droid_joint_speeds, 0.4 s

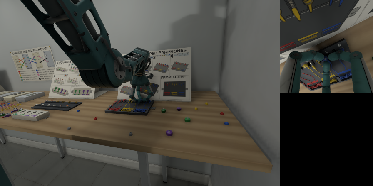R joints -56 26 75 23 -68 144, 330 439 13, 0 0 -100, -1 -100 0, 16, tips 0 -16 136, 14 8 136, -15 8 137. Torso joints 685. Base. Camera 195 -172 255, 20 93 -30, 97 -24 -10

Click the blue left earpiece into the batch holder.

[0.00, 0.00, 0.07, -0.01, -0.07, 0.03, 0.89, 0.000, 0.000, 0.000, 0.000, 0.000, 0.000, 0.000, 0.000, 0.000, 0.000, 0.000, 0.000, 0.000]
